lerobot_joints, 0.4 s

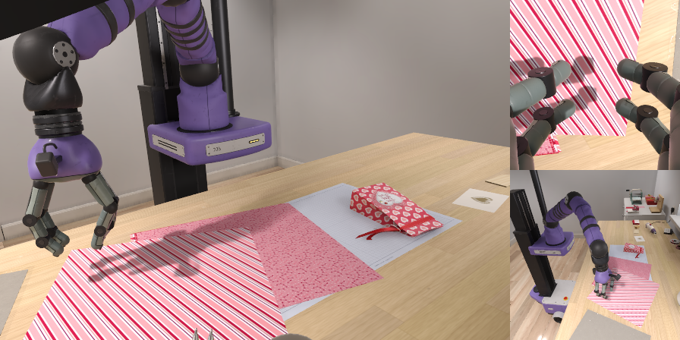R joints 33 56 -27 68 -150 -57 -131, 509 -461 825, 10 -4 -99, -38 -92 0, 35, tips 18 -26 147, 18 25 147, -18 25 147, -18 -25 147. Torso joints 474. Camera 1075 -548 1076, -78 55 -30, 59 81 -5
{"j1.pos": 33.0, "j2.pos": 55.8, "j3.pos": -26.6, "j4.pos": 68.5, "j5.pos": -150.5, "j6.pos": -56.6, "j7.pos": -131.0, "grip.pos": 28, "thumb_x.pos": 18.4, "thumb_y.pos": -26.0, "thumb_z.pos": 146.9, "index_x.pos": 18.4, "index_y.pos": 25.4, "index_z.pos": 146.7, "middle_x.pos": -18.4, "middle_y.pos": 25.4, "middle_z.pos": 146.7, "ring_x.pos": -18.4, "ring_y.pos": -25.4, "ring_z.pos": 146.7, "t1.pos": 474.4}

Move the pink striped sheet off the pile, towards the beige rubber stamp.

{"j1.pos": 29.8, "j2.pos": 66.3, "j3.pos": -36.7, "j4.pos": 59.2, "j5.pos": -142.9, "j6.pos": -64.7, "j7.pos": -131.7, "grip.pos": 29, "thumb_x.pos": 18.4, "thumb_y.pos": -25.8, "thumb_z.pos": 147.2, "index_x.pos": 18.4, "index_y.pos": 26.1, "index_z.pos": 146.9, "middle_x.pos": -18.4, "middle_y.pos": 26.1, "middle_z.pos": 146.9, "ring_x.pos": -18.4, "ring_y.pos": -26.2, "ring_z.pos": 146.9, "t1.pos": 475.5}
